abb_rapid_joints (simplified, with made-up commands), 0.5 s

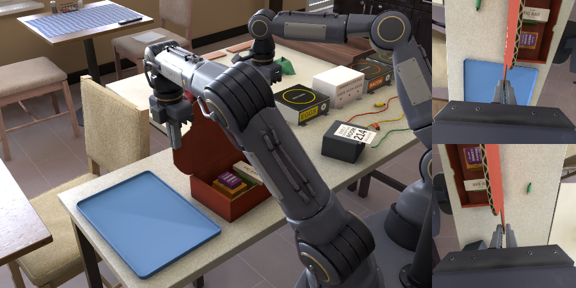R joints -15 43 17 59 -28 89 -63, 549 -58 194, -1 3 -100, 100 8 0, 7. L joints 0 27 7 72 -21 84 -76, 522 251 195, 0 -4 -100, -100 -9 0, 2. Torso joints 379. Base. Camera -290 736 776, 68 -51 -53, -62 -79 -3
T_ROB_R: MoveAbsJ [-15.1,43.0,17.5,59.4,-27.7,88.9,-62.6], v10, fine, tool0;
T_ROB_R: g_MoveTo 7.2;
T_ROB_L: MoveAbsJ [0.3,26.7,6.9,71.9,-21.1,83.7,-76.5], v10, fine, tool0;
T_ROB_L: g_MoveTo 2.4;
Set_torso [379.3];
Set_base [0.0,0.0,0.0];

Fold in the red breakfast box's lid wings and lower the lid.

T_ROB_R: MoveAbsJ [-15.7,41.7,16.3,61.4,-26.9,87.5,-56.3], v20, fine, tool0;
T_ROB_R: g_MoveTo 0.5;
T_ROB_L: MoveAbsJ [-0.4,25.7,5.7,73.5,-20.6,82.8,-70.3], v20, fine, tool0;
T_ROB_L: g_MoveTo 0.0;
Set_base [-0.2,0.1,0.0];
